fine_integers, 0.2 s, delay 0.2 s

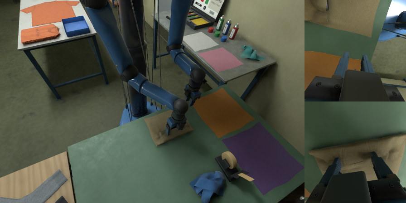R 487 8 187, 0 0 -100, 0 -100 0, 79. L 369 178 227, 0 0 -100, -100 -1 0, 34. Base. Camera 834 -309 1007, -56 27 -78, 42 91 2
48670,806,18679,31401,76,45,7897,36885,17840,22739,22319,-22094,34,3365,0,0,0

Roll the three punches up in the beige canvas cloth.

47477,-347,20880,31431,2029,-119,7491,36646,17354,22678,22317,-22095,32,3365,3,-10,-2
